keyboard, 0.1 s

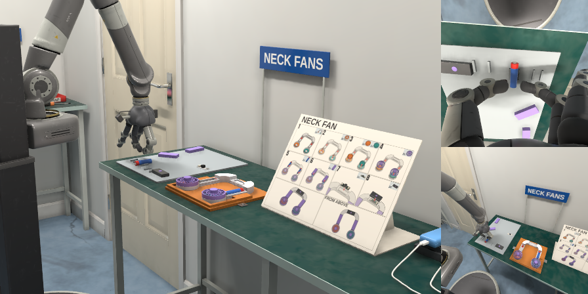R -282 521 2023, 1 100 0, -59 1 80, 21, tips 0 -23 158, 30 122 159, 0 21 160, -30 123 159. Camera 1378, 0 24 97, 100 -1 0

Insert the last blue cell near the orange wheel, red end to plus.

> x1
